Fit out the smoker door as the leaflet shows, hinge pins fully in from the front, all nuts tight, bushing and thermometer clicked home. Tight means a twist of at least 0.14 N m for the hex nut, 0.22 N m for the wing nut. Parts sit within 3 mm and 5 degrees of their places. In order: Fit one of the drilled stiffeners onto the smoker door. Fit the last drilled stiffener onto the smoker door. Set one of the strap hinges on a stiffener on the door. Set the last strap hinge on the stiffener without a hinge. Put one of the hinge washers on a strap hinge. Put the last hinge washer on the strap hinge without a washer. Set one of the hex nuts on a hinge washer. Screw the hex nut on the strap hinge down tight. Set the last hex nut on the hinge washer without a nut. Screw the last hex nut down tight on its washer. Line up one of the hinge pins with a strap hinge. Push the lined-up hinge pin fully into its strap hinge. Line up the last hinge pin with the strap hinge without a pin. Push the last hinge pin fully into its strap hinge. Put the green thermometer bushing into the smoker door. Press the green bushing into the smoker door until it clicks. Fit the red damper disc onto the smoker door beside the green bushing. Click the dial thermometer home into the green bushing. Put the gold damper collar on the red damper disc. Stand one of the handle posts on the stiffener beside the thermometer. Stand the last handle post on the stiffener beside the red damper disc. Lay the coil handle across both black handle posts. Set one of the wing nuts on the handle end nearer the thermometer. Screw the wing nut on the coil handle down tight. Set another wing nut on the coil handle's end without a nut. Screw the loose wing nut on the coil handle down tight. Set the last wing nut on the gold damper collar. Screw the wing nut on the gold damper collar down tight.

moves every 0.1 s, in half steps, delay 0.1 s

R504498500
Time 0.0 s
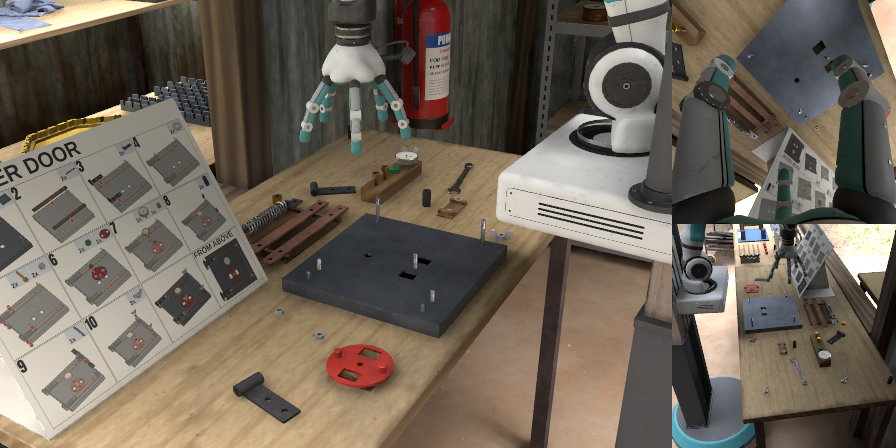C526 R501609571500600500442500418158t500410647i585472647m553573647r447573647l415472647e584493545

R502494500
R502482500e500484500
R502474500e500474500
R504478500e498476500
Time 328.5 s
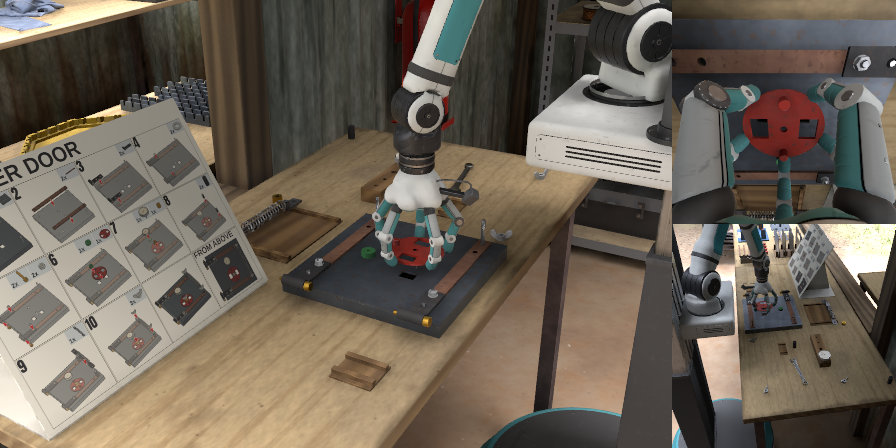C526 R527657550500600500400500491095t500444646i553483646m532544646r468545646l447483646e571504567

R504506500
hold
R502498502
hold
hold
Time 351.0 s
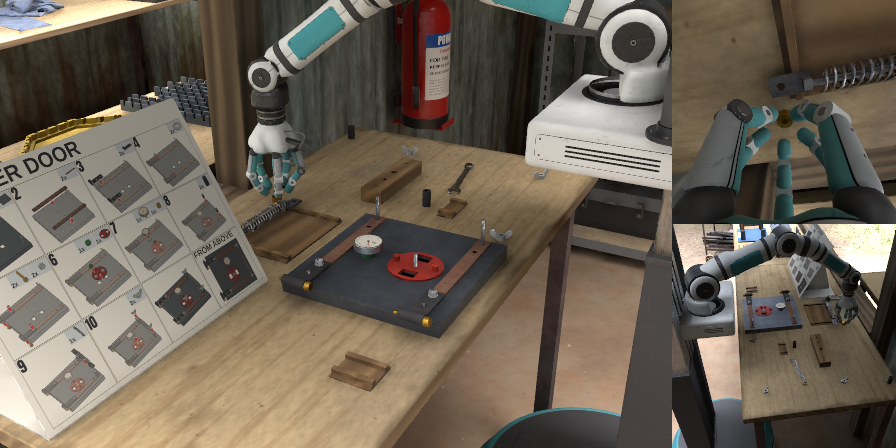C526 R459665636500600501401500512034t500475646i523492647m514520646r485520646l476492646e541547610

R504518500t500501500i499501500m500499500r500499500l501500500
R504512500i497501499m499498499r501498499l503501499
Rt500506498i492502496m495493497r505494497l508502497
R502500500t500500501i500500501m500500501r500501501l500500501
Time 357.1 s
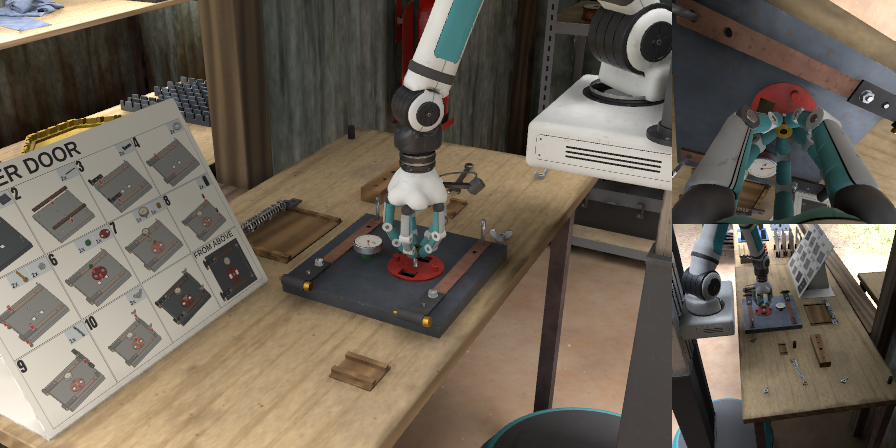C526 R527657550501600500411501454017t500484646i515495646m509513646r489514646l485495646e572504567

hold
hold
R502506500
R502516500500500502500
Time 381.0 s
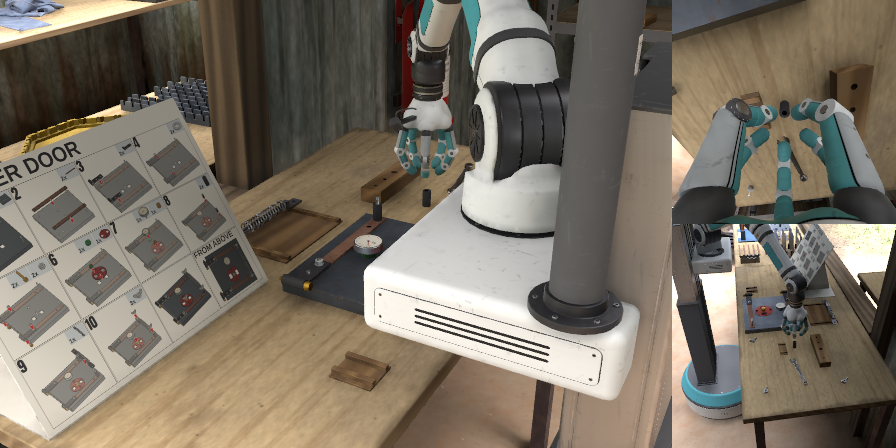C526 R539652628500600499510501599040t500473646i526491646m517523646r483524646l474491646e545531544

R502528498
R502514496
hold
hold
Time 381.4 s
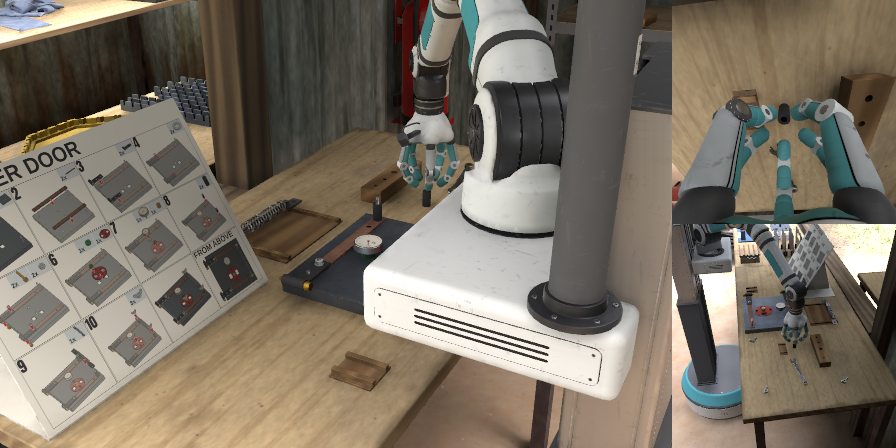C526 R540659628500600500501500600038t500473646i526491646m516522646r484522646l474491646e546536546

hold
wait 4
R498512496t500503500i497501500m499498500r501498500l503501500
R498526496i496502500m498497500r502497500l504502500
R498528498t500503500
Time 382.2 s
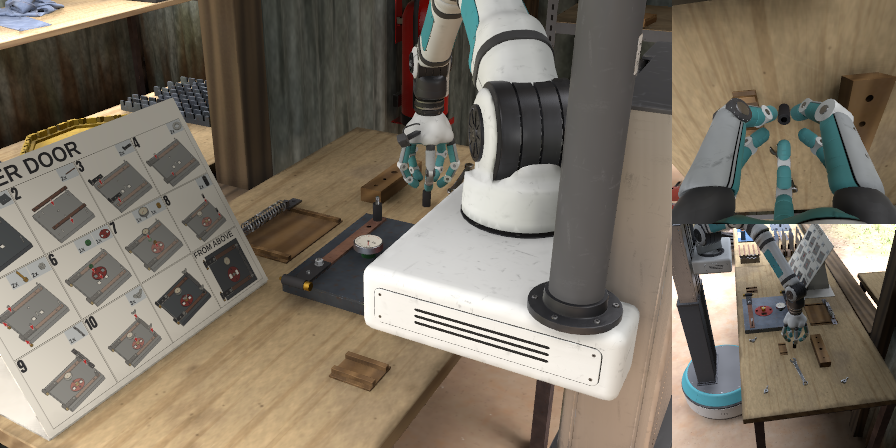C526 R539660628500600500501500600037t500474646i525491646m516522646r484521646l474491646e545536546

R500520498t500503499i496502498m498497499r502497499l504501498
R500514498t500501500i499500500m500500501r500500501l501500500
R500510498t500501500i498500500m499499500r501499500l502500500
R500506498t500505498i492502497m496493497r505494497l508503497
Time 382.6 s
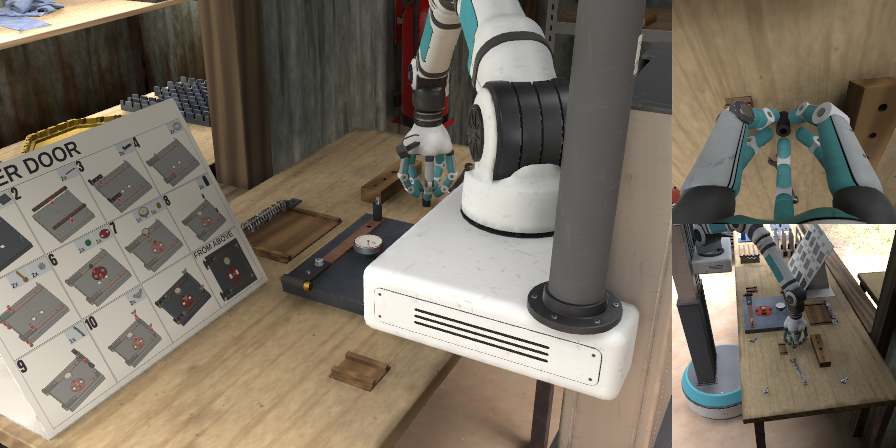C526 R539665628500600500501500600030t500478646i521493645m514519646r486519646l479493645e545539548

Rt500500501i500501500m500499500r501499500l501500500
Ri502500501r499501501l498499501
Rt500497501m502503502
Rt500501500i501499501m500500501r500500501l499500501
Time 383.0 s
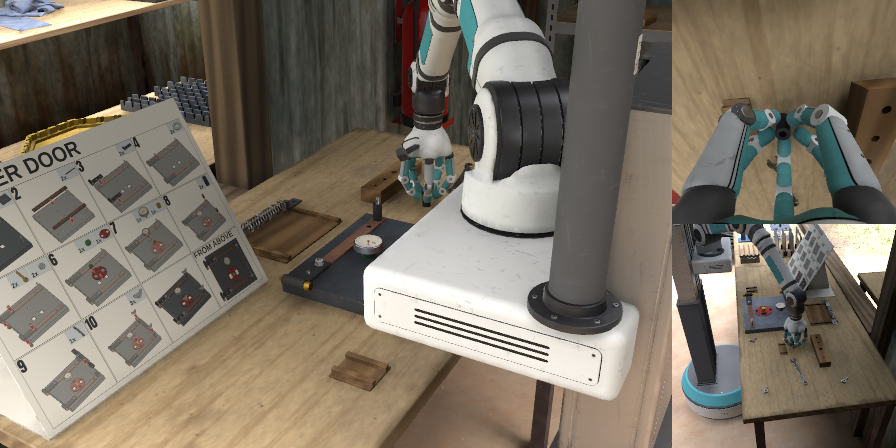C526 R539666628500600500501500600026t500479646i519494645m513517646r488517646l481494645e545540548

Rt500505500i496501501m497497501r503496501l504501501
Ri496501500m497496500r503496500l504502500
Rt500505500i495502500m497496500r503495500l505502500
Rt500505500i495502500m496495500r504495500l506502500
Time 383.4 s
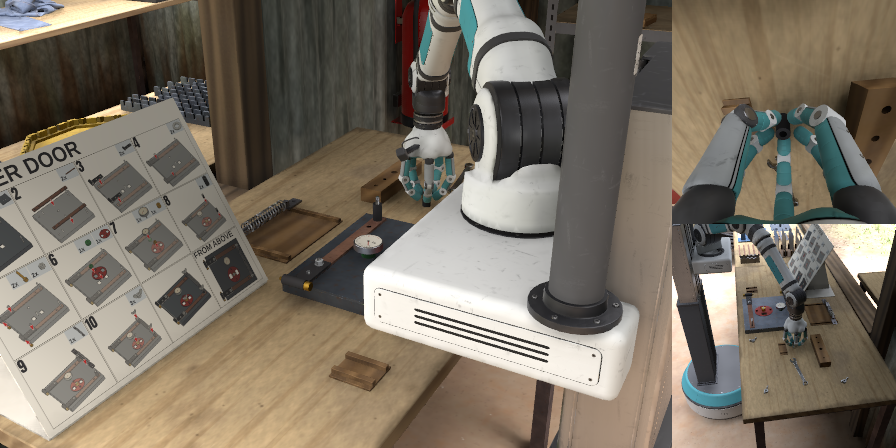C526 R539666628500600500501500600022t500482647i519494647m512516647r489516647l481494647e545540548

Rt500505500i495502500m497495500r504495500
Rt500501500i495502500m496495500l505502500
Rt500500499i494502499m499499499r500499498l501500499
Rt500505497i495501497m496495496r504494496l506502497
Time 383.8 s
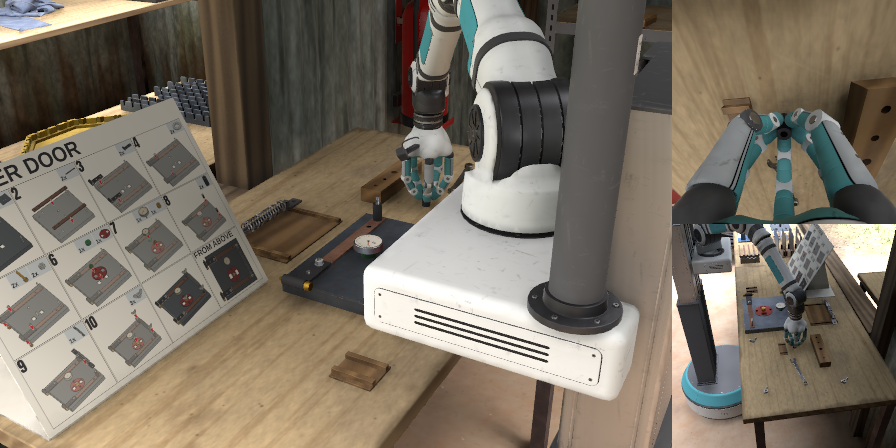C526 R539666628500600500501500600015t500485648i514496648m509512648r491512648l485495648e545540548

Rt500509496i491503494m494492494r507490494l510503494
Rt500509496m494491494r508490494l511504494
Rl511504494
Ri491503495
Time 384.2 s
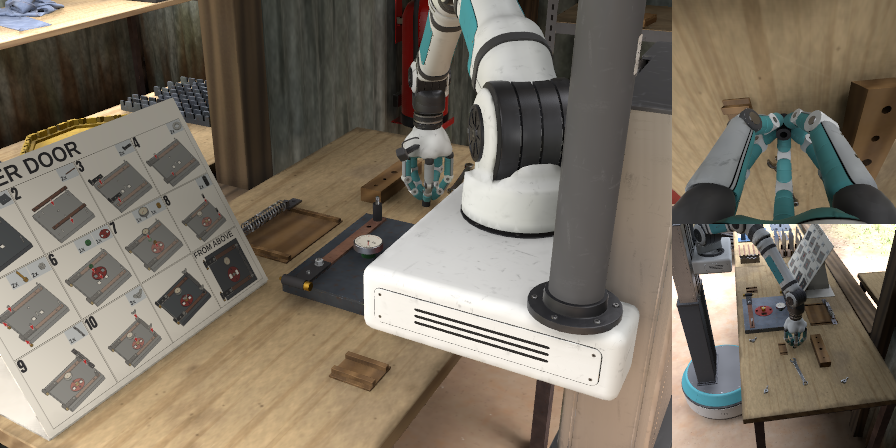C526 R539666628500600500501500600013t500486647i513496647m508512647r492512647l486495647e545540548

Rr506490494
hold
R502496496
R502486496
R503474494502498500500
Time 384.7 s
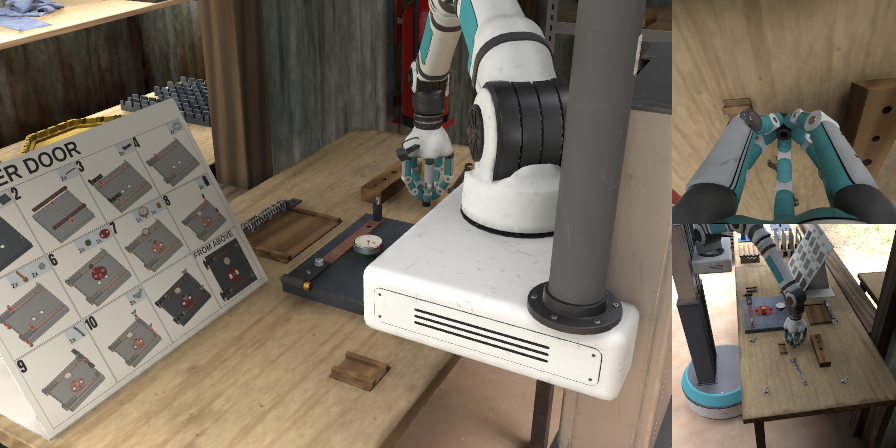C526 R539666628500600500501500600013t500486647i513496647m508512647r492512647l486496647e545540548

R506464480502482500500
R512460459500464500500
R522460428500446498500
R532464402500432498500
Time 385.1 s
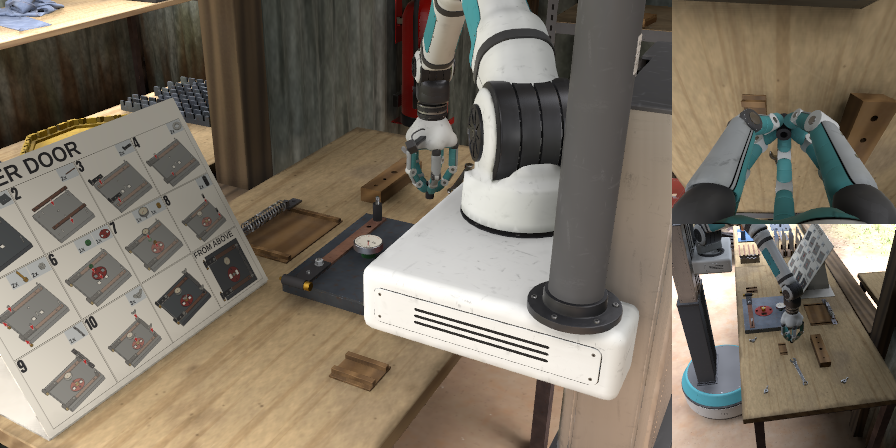C526 R541659622500600501483499598013t500486647i513496647m508512647r492512647l486496647e546532545

R538466389498428500500
R538466387498426500500
R538468387498426500500
R536468387498426500500
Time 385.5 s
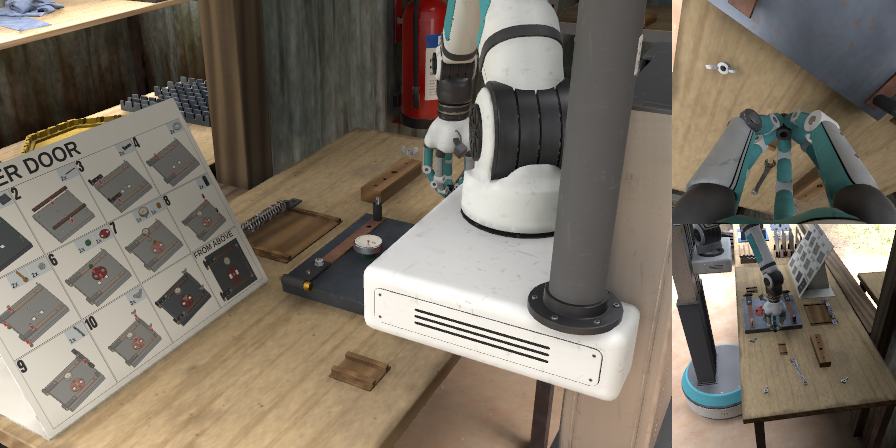C526 R549652599500600501434499575013t500486647i513496647m508512647r492512647l486496647e550515532

R536468389498428500500
R533468394500432498500r505489494
R527474414500444498500
R522482436498458500500
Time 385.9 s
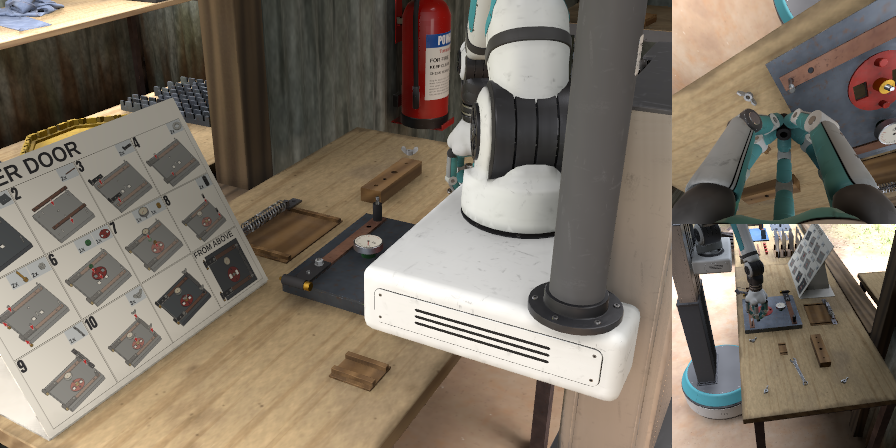C526 R557645576500600501405500533013t500486647i513496647m508512647r492512647l486496647e553502517

R514494459498472500500
R508502477498484500500
R503504488
hold
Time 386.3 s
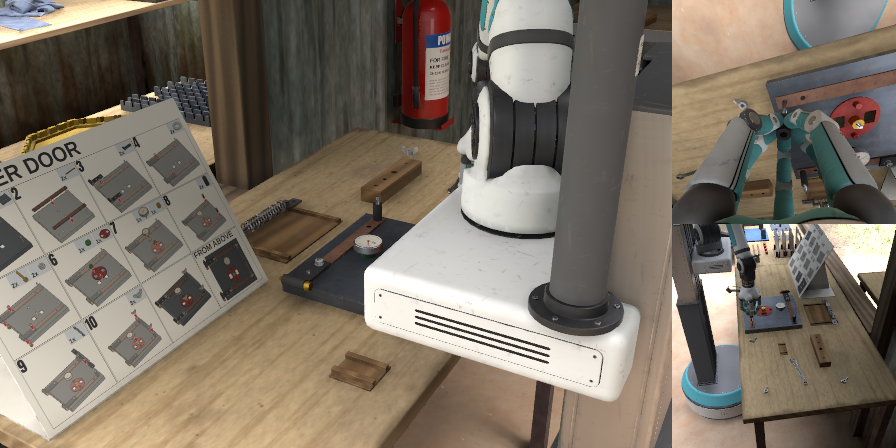C526 R559644568500600500401500515013t500486647i513496647m508512647r492512647l486495647e555498510

hold
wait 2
R500498500500498500500
hold
hold
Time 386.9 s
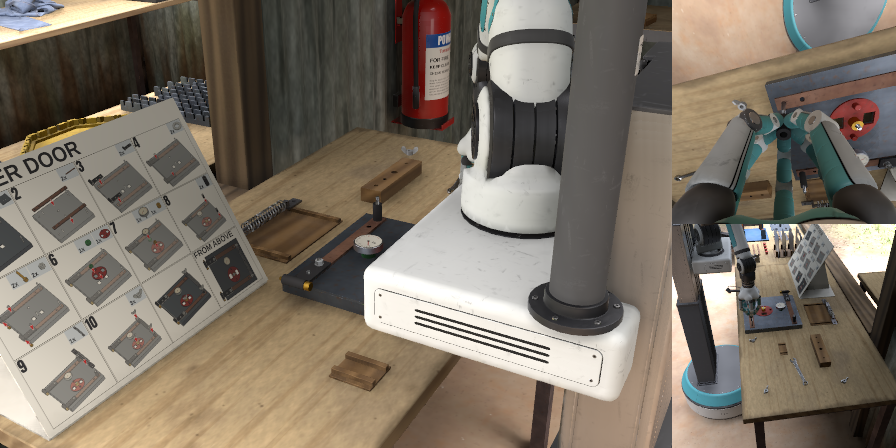C526 R559645568500600500401500514013t500486647i513496647m508512647r492512647l486495647e555498510

R500500500
R500504502
R500506502
R500506500
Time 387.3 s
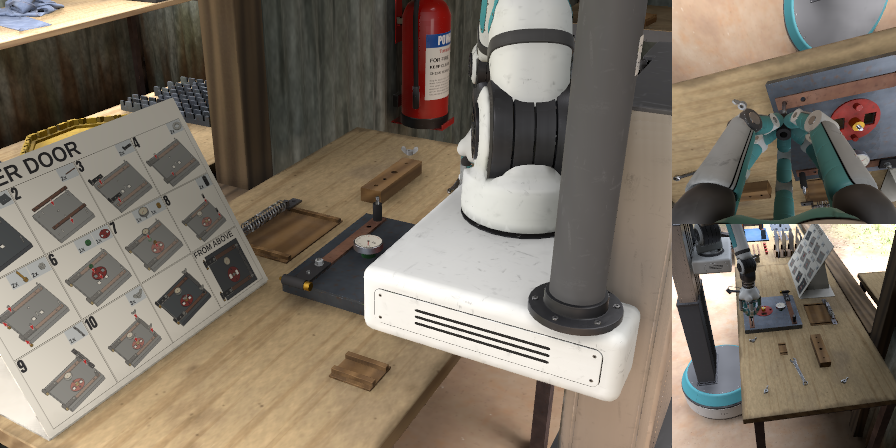C526 R559645568500600500401500514013t500486647i513496647m508512647r492512647l486495647e555498511

R500506498
R500506498
R500504498
hold
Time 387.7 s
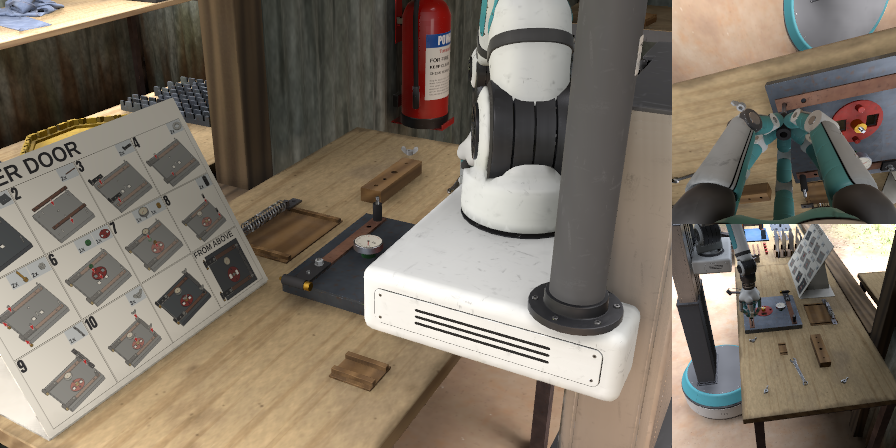C526 R559647568500600500401500514013t500486647i513496647m508512647r492512647l486495647e555499512

hold
R500512498
R500526500
R500534500
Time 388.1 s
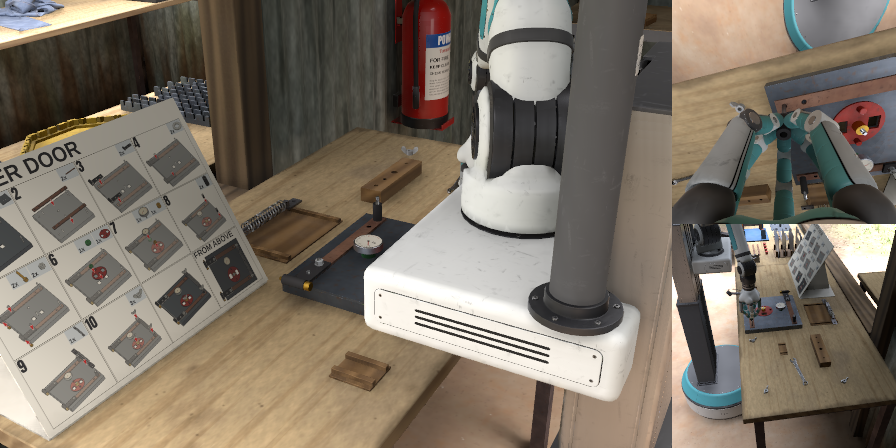C526 R559649568500600500401500514013t500486647i513496647m508512647r492512647l486495647e555499514

R500534500
R500530498
R500524498
R500516498
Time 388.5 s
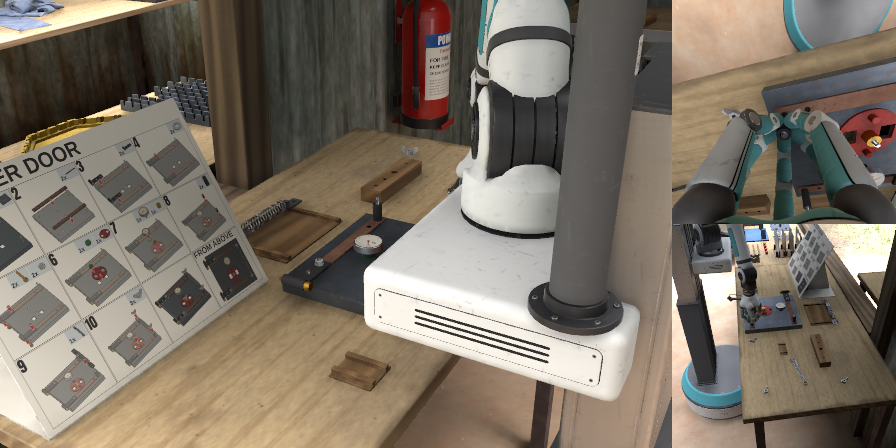C526 R559656568500600500401500514013t500486647i513496647m508512647r492512647l486495647e555503519

R500510498
hold
hold
hold
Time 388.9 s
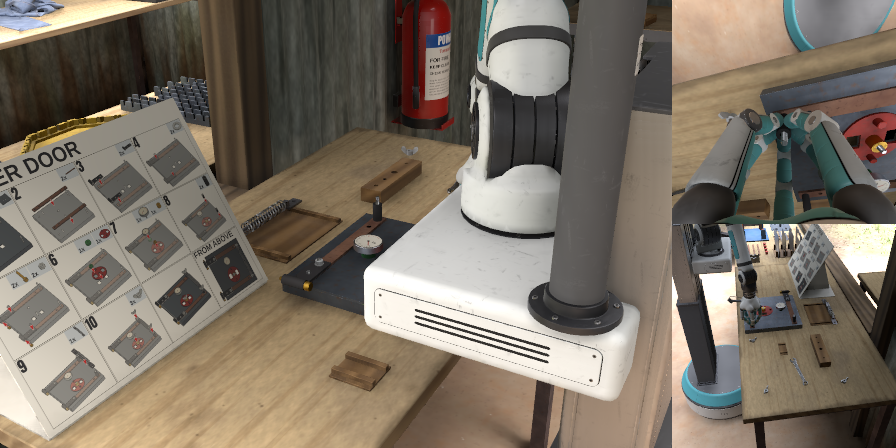C526 R559658568500600500401500514013t500486647i513496647m508512647r492512647l486495647e556505521

Rt500507497i492503496m496493496r505491495l509504495
R500498500500502500500t500503499i497501498m498497499r502496498l504501498
Rt500499500i501500500m500501500r499500500l499500500
R500496498r499500500
R500486498m500501500r499501500l499500500
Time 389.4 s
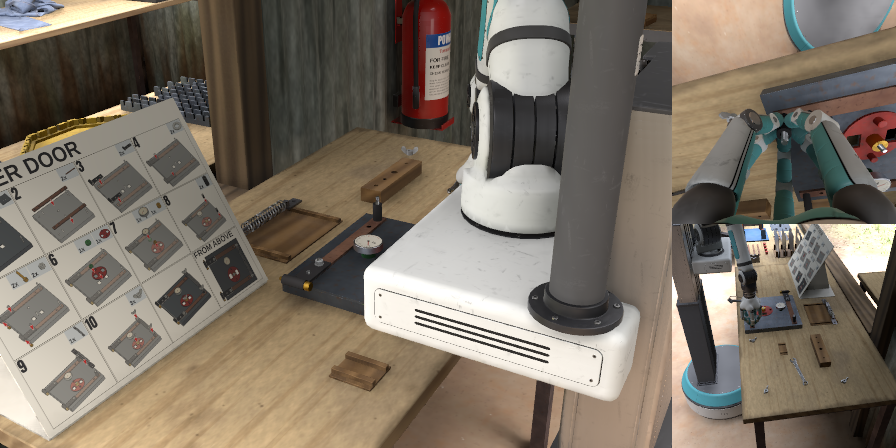C526 R559658568500600500401500515014t500485647i514496647m509512648r491512648l486495647e556505521

R500470498t500499499i501500499m501500499
R500450498t500498499i502499499m502501499r499502499l498499499
R500442498500498500500t500497499i503499499m502502499r498502499l497499499
R500460498t500498500i503499500r498503499l497499500
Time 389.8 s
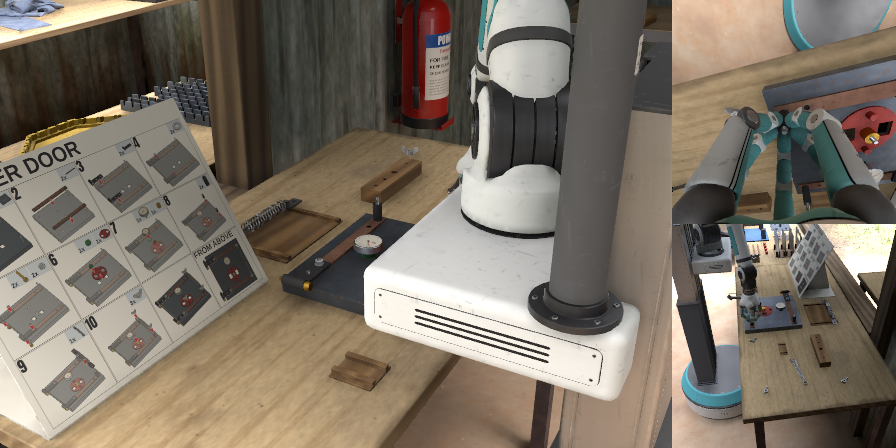C526 R559652568500600500401500515017t500483647i515495646m510513647r490513648l485495647e555502517

Rr499502499
R500498500r500501500
hold
Rr500499500l500500499
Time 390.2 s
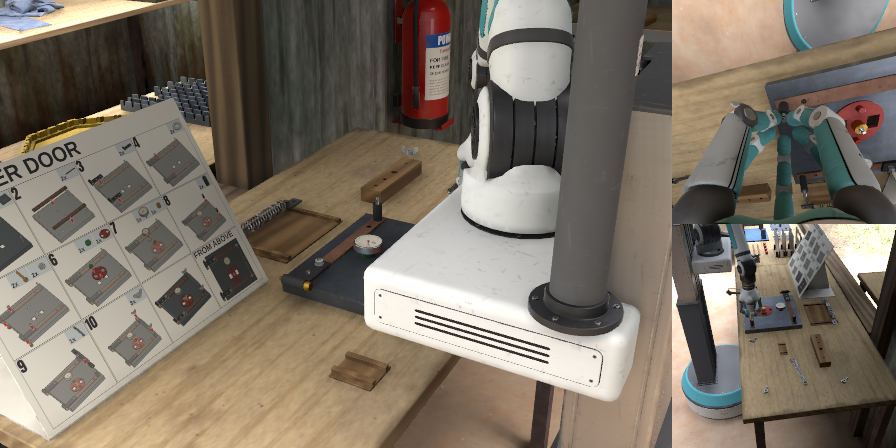C526 R559647568500600500401500514022t500481647i518494646m511515646r489516646l482494647e555499513

hold
Rt500497501i505498502m502502501r498502501l495499502
Rt500480506i526491507m512516506r488516506l474492507
Rt500454506i561480503m527537506r473537506l439480503
Rt500442501i580474488m536550500r464550500l421474487
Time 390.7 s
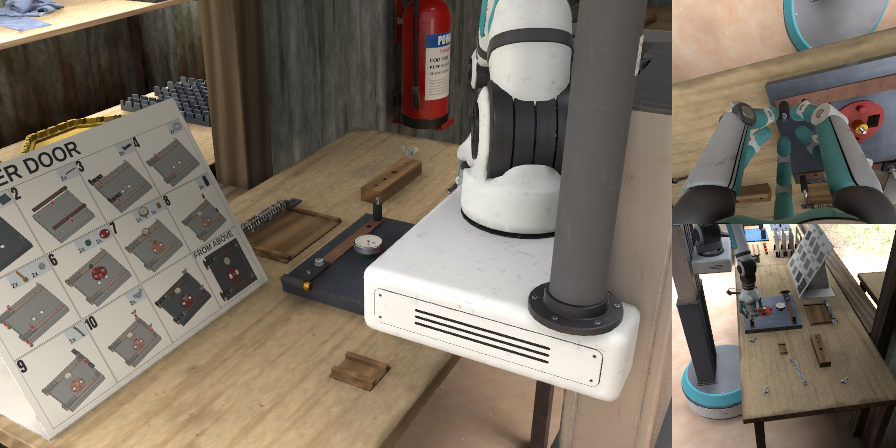C526 R559647568500600500401500514042t500470650i531490651m517523650r483523650l469490651e555499513

Rt500449494i563479482m531543494r469543494l436479482
Rt500470493i536488483m519527493
Ri515495489l483495489
Ri511497491l488496491
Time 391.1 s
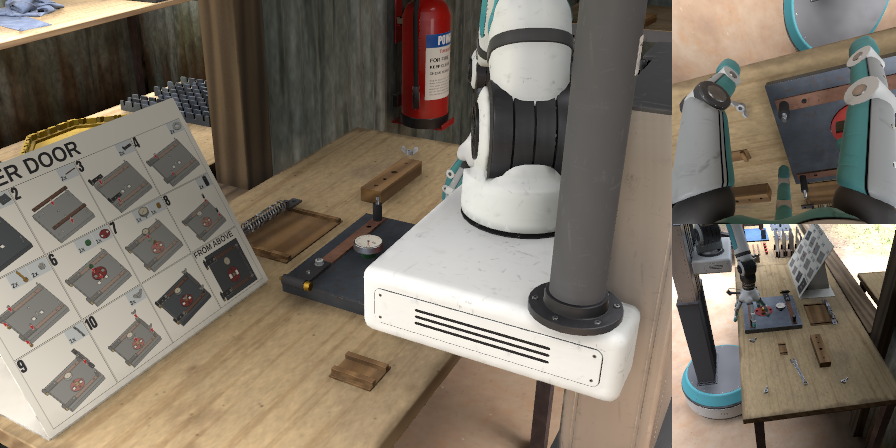C526 R559647568500600500401500514158t500412647i603466637m551570648r449570648l397466637e555499513

Ri505499495
R479494506500502500500t500511500i507498494m498498500r502497500
R438488521500508500500t500515500m496495500r504494500
R401486534502512500500t500512500m495492500r506492500
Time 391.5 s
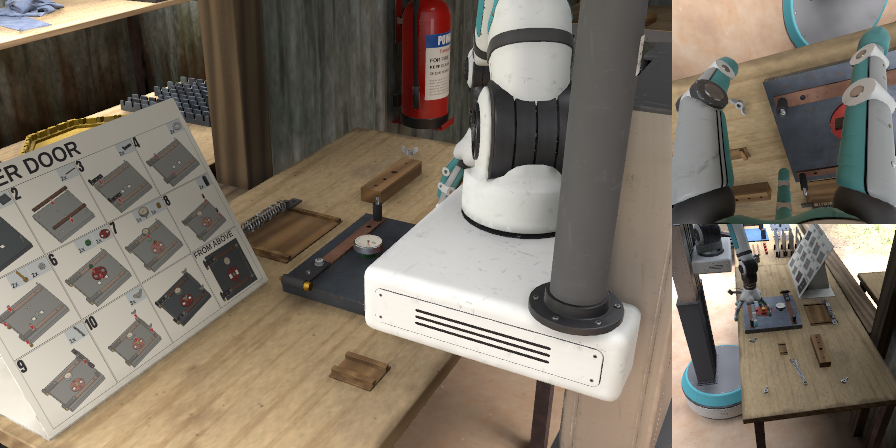C526 R556647570500600500401500515156t500416647i608465633m551571647r449570647l388463630e554499513

R384492538500512500500t500507500i503499497m494492500r506492500
R380496542500512500500t500504500m494491500r506492500
R380500542500512500500t500504500m494492500r507491500
R380500542500512502500t500504500m494492500r507491500
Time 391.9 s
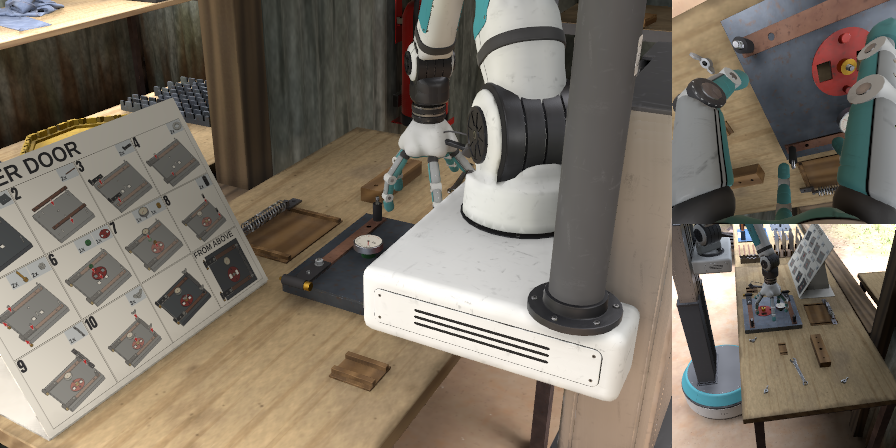C526 R531645578501600500403501525132t500427647i611464631m544561647r456560647l388463629e543501516

R380498542502512502500t500505500m494492500r507491500
R380498542502512502500t500506500m494491500r507491500
R380498540500512502500t500507500m494491500r507490500
R382498542500514502500t500507500m494491500r507490500
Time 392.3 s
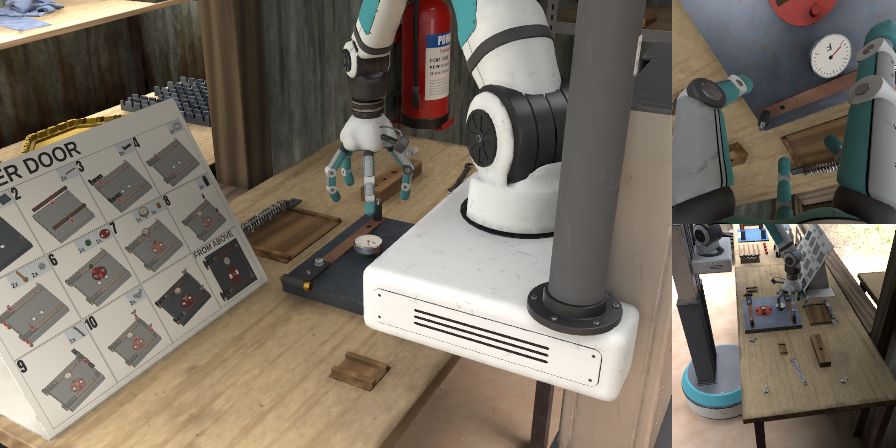C526 R504645588501600500406501534111t500433647i611464631m537551647r464549647l388463629e531508521

R382498542502514502500t500508500m493491500r507490500
R382498540502512502500t500508500m493491500r507490500
R382498540500512502500t500508500m493491500r507490500
R382500542500512502500t500508500m493490500r507490500
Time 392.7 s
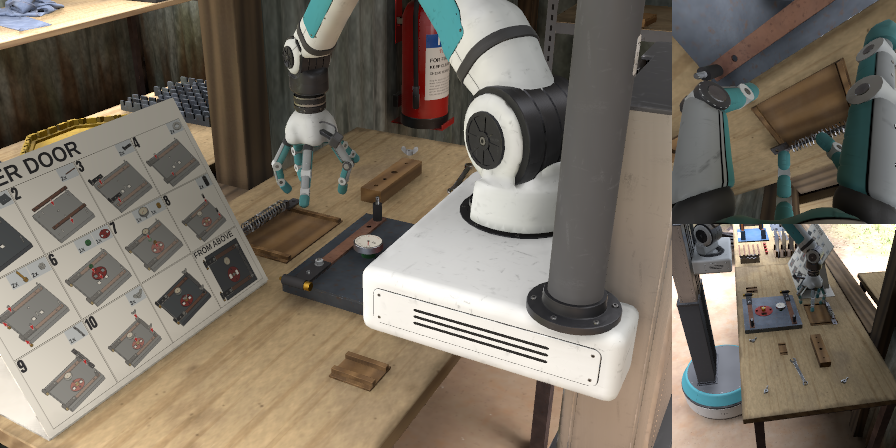C526 R478645597501600500410501543087t500443647i611464631m530541647r473538647l388463629e519518526

R384504540502512500500t500509500m493490500r507490500
R405514532502512500500t500510500m493490500r507490500
R442532521502508502500t500511500m493490500r503496500
R477544510502506502500t500511500m496495500r503496500
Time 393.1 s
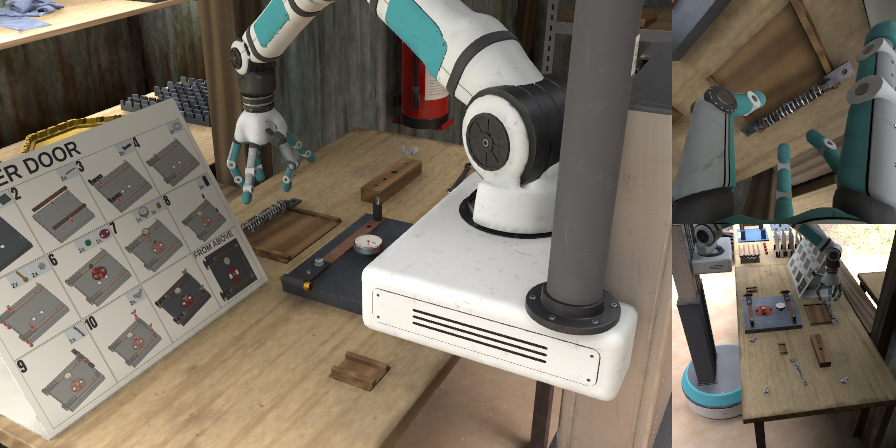C526 R455648605501600500414501551061t500454647i611464631m522530647r481527647l388463629e507533531

R496540502t500512500m496495500
R500526500t500511500
R502512498t500503499m497496499r503496499l501500501
R502502498t500502499m500499499r501499499l499500500
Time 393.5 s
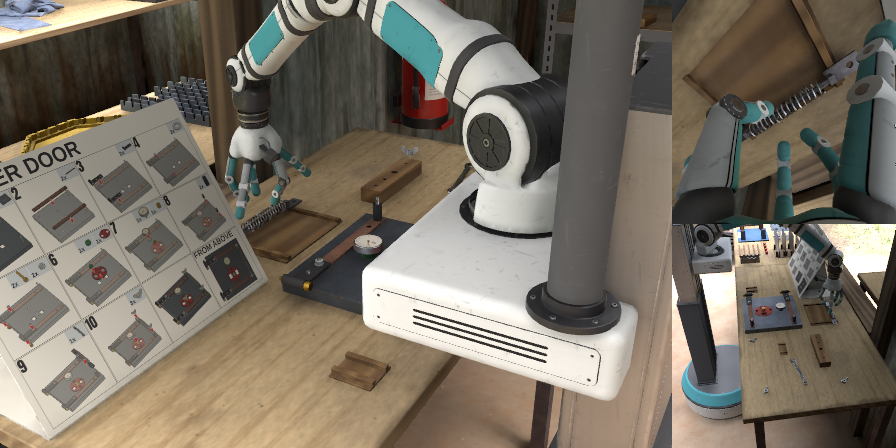C526 R454656606501600500415500553045t500468647i611464631m517524647r482524647l388463629e504540534

Rt500501500
Rt500504500i503499497m501501500r499501500
Rt500503500
hold
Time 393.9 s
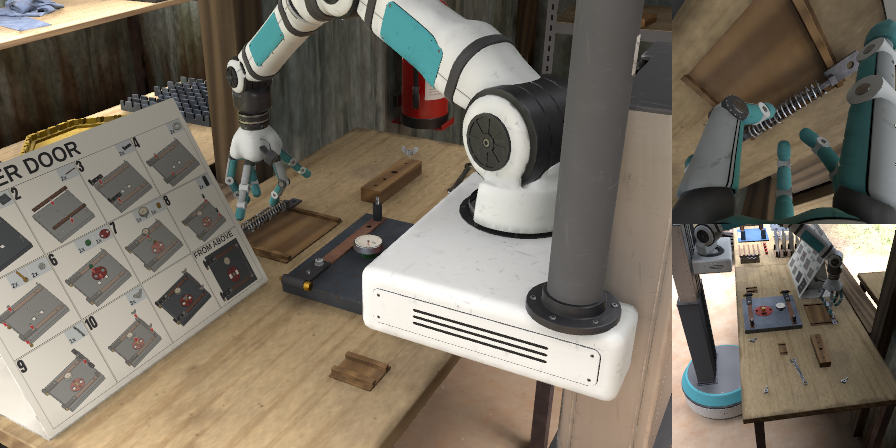C526 R454656606501600501415500552042t500470647i611464631m517523646r483523646l388464630e504541534

hold
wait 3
R504518496500502502500t500502500i501499499m499499500r501499500
R507538493498504502500t500503499i501500499m498498499r502498499l500500499
R504542494t500501500m499499500r501500500l499500499
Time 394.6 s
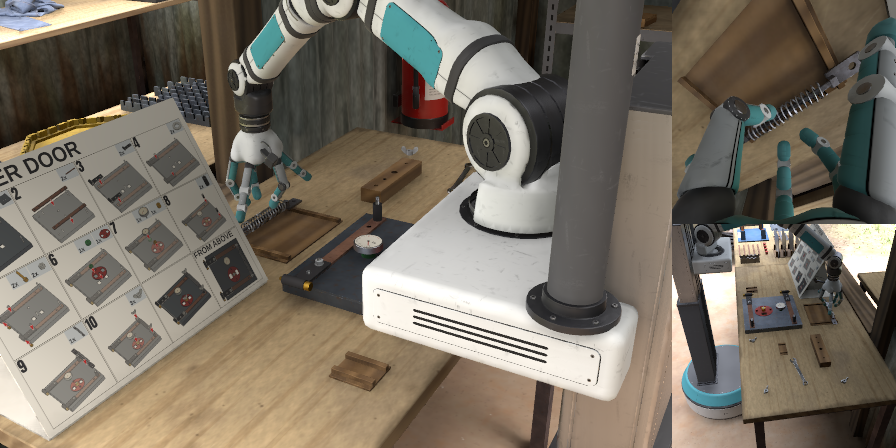C526 R454659605500600500415500553041t500472646i612464630m517523647r483523646l388464630e504541534

R502530498t500502500i501500499m499498500r501499500
R500520498t500506498i498500502m497495498r503496498l499500499
R502514498t500500501i501500499m499500500r499500500l497499497
R502508498t500498501m500501501r499500501
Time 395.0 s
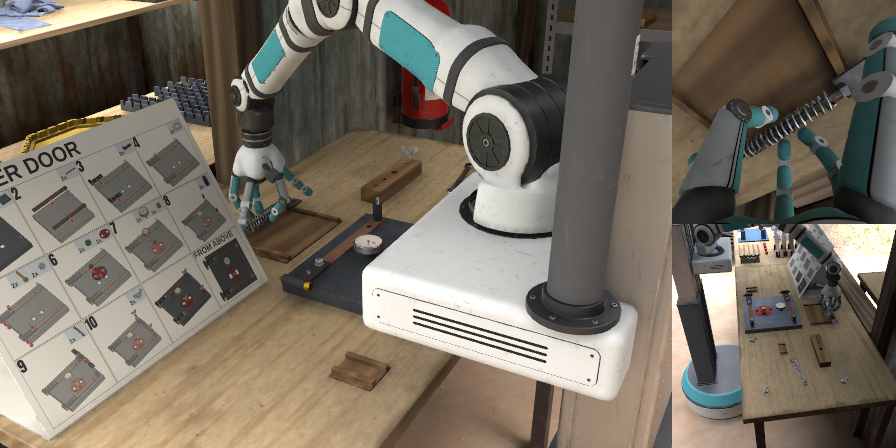C526 R454665605500600499416500554033t500476645i612464630m515520646r485521645l390465632e503546535

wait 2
Rl497499497
Rt500502500m499498500r501499500l498499498
Rt500505500m497495500r503496500
Rt500505500l498499498
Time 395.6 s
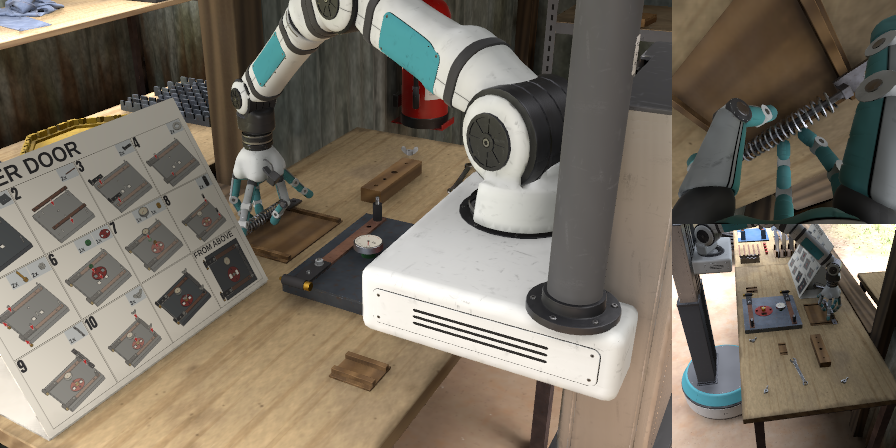C526 R454666605500600500416500554038t500473647i613464629m515522647r484522647l389464631e503546536

Rt500505500m496495500r504496500
Rt500505500m496494499r504495500
Rt500501500m499498499
Rt500504498i499500501m497496498r502497498
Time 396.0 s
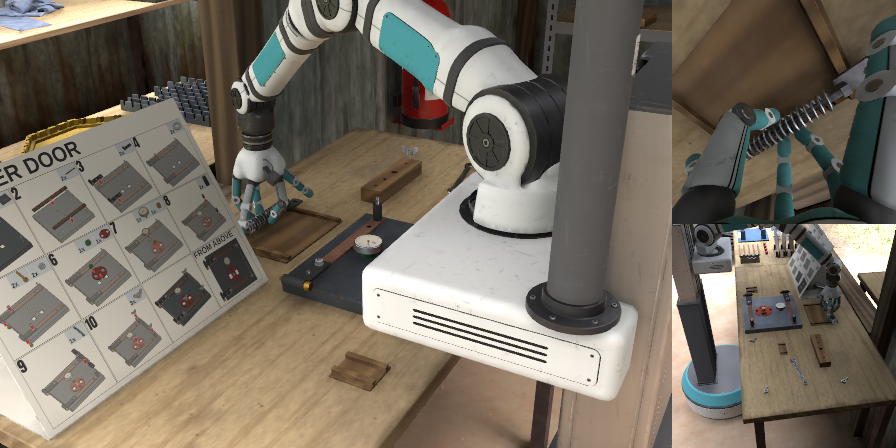C526 R454666605500600500416500554027t500478647i613464629m512517648r487518647l388464630e503546536

Rt500510494i495501504m495492495r504493495l502501502
Rt500516491i494501505m492488493r506490493l505502504
Rt500516491i494502505m493488492r506489493l508502507
Ri494502505m493487493
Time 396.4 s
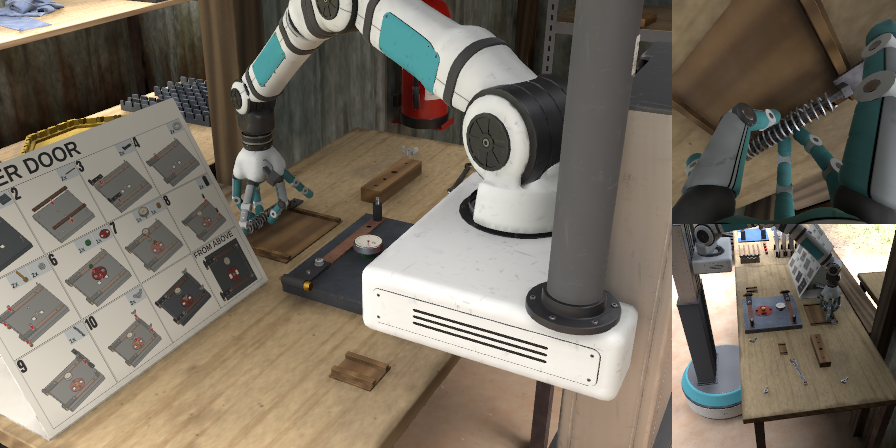C526 R454666605500600499416500554024t500479646i609464632m511516647r489517646l390464632e503546536

Ri494502505m495487493l506502505
Ri494502505l505502504
Ri494502504r504490495l504502503
Ri494502504
